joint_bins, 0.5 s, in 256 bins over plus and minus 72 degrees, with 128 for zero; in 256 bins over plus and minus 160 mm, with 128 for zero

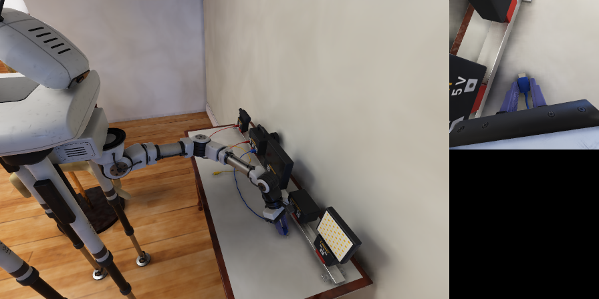R joints -22 79 86 85 -77 -64 -2, 836 -291 16, 25 -41 -88, -86 -50 -1, 24. Torso joints 588. Base. Camera 459 -693 805, 23 75 -62, 96 -28 2

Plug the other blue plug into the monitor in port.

126 131 125 131 127 124 125 2 128 128 128 128
